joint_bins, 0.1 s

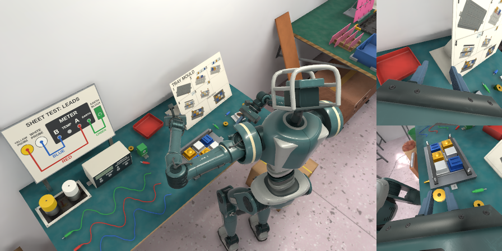R joints 48 26 -63 121 -97 66 -29, 283 80 110, -25 74 -63, 95 32 0, 27. L joints 100 102 -113 124 -112 26 17, 450 393 140, 79 -22 -57, -26 -97 2, 53. Torso joints 400. Base. Camera -563 754 1362, 58 -26 -77, -35 -93 4

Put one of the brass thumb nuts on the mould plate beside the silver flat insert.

127 122 124 124 126 127 125 0 128 128 128 128 128 128 128 124 128 128 128 128
